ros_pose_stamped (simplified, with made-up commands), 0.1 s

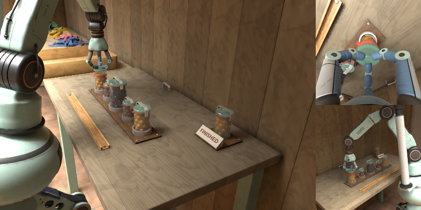R 321 348 125, 0 0 -100, 98 21 0, 17, tips 0 -17 132, 14 8 132, -15 8 132. Base. Camera -39 -840 491, 45 79 -42, 87 -49 2
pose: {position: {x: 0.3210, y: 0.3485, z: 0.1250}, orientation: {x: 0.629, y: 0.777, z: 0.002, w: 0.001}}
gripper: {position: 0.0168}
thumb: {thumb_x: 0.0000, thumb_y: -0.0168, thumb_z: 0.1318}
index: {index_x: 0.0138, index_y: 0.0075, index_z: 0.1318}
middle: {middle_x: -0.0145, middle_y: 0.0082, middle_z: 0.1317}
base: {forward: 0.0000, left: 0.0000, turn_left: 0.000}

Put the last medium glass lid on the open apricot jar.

pose: {position: {x: 0.3214, y: 0.3476, z: 0.1210}, orientation: {x: 0.629, y: 0.777, z: 0.002, w: 0.000}}
gripper: {position: 0.0021}
thumb: {thumb_x: 0.0000, thumb_y: -0.0116, thumb_z: 0.1289}
index: {index_x: 0.0063, index_y: 0.0035, index_z: 0.1273}
middle: {middle_x: -0.0071, middle_y: 0.0043, middle_z: 0.1272}
